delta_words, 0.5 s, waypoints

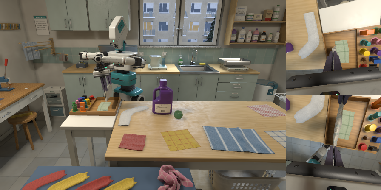R -305 490 1534, 13 99 0, -99 13 0, 4. L -309 490 1355, 13 99 -1, -99 13 0, 4. Base. Camera 681, 0 37 93, 100 0 0

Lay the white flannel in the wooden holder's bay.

R right 51 down 57 near 33 ccw 1 tipright 13 close 3 L right 52 down 56 near 33 tipright 12 close 1 B500500500
